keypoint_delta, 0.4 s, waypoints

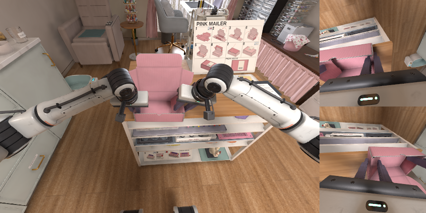R 94 433 379, -24 89 38, -97 -26 0, 35. L -107 456 381, -1 93 38, -100 -1 0, 9. Base. Head -3 48. Camera 1182, 0 74 67, 100 0 0

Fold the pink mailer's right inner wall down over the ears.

R485508500531498498538515499 L501501500507500500498499500 B500500500
